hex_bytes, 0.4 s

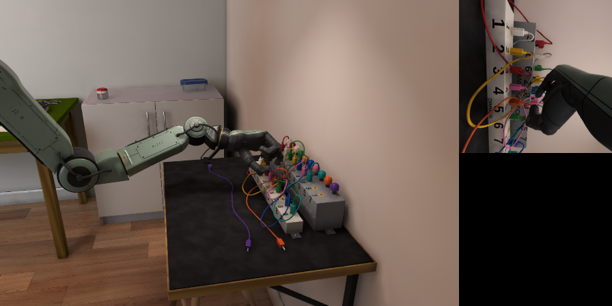R 139 432 947, 66 49 -57, 73 -24 64, 10, tips 23 36 129, 23 78 131, 8 52 90, -14 48 80. Base. Camera 529, 0 38 93, 100 0 0

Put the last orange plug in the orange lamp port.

7A37AB66183E8298B4EB5800800800800800800800800800800800800800800800
